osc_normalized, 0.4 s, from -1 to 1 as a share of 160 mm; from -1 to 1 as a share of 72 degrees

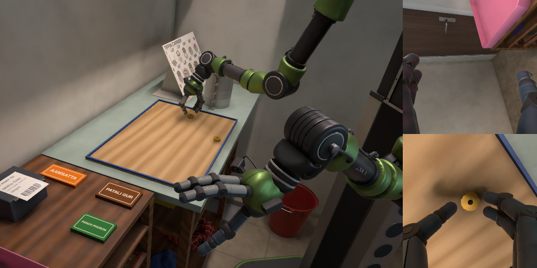R 398 -600 47, -2 -14 -99, -92 -39 8, 34, tips 0 -26 145, 12 26 147, -12 25 147. L 565 317 294, 92 18 -34, -33 -6 -94, 126, tips 0 75 145, 12 -74 147, -12 -74 147. Base. Camera 672 670 663, -22 -84 -49, -97 19 12

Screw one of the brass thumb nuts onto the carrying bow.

[-0.009, -0.002, -0.004, 0.068, -0.018, -0.042, 0.45, 0.000, 0.000, 0.000, 0.000, 0.000, 0.000, 0.000, 0.000, 0.000, 0.000, -0.002, 0.001, 0.000, 0.000, 0.000, -1.00, 0.000, 0.000, 0.000, 0.000, 0.000, 0.000, 0.000, 0.000, 0.000, 0.000, 0.000, 0.000]
